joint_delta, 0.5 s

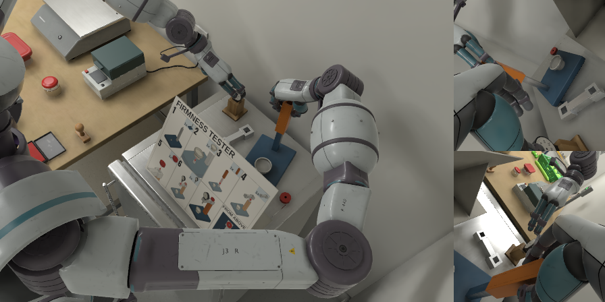R joints 96 45 -86 86 118 -62 -80, 746 -138 248, 26 10 -96, -29 96 2, 27, tips 22 34 153, 30 80 155, 6 81 154. L joints 121 42 -132 106 118 -11 -59, 699 82 191, 43 -8 -90, -2 100 -10, 59, tips 22 -18 153, 30 -98 155, 6 -98 154. Torso joints 548. Base. Camera 67 -531 1150, 40 37 -84, 74 -66 7

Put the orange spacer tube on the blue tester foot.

R434489486478482550453485t502521494i499485496m500493498 L498500500500500500499501t500500500i500500500 B500500500
